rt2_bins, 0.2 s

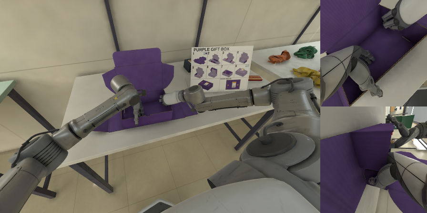R 628 -337 833, 75 -14 -65, 18 98 0, 0, tips 17 39 134, 29 53 135, 6 53 134, -12 52 132. L 566 -142 839, -44 6 -89, -80 42 43, 93, tips 9 9 132, 26 -102 136, 7 -99 135, -11 -99 131. Base. Head -27 46. Camera 119 -38 1386, 62 -32 -72, -46 -89 0

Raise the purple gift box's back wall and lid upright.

0 128 128 128 128 128 128 254 128 128 128 128 128 128 128 128 128 128 128 128 128 128 128 128 128 128 34 128 128 128 128 128 128 128 128 128 128 128 128 128 128 128 128 128
